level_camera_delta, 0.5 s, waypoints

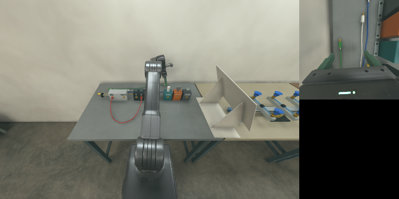R 160 597 899, 25 97 3, 11 0 -99, 95. Base. Head 0 45. Camera 708, 0 71 71, 100 0 0

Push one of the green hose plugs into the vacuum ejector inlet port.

R530533513500512500500 B500500500
